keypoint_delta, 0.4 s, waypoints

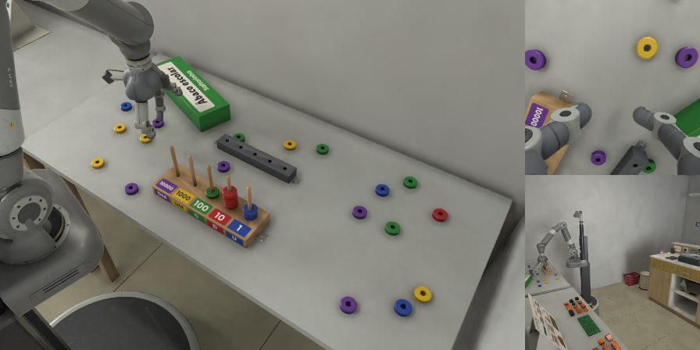R -302 756 899, 1 100 -1, 17 1 99, 47, tips 0 -36 175, 30 125 157, 0 34 178, -30 125 157. Base. Camera 880, -1 73 68, 100 2 0

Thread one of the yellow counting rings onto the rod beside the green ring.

R441573565509501505488501498t500500500i500500500m500499500r500500500
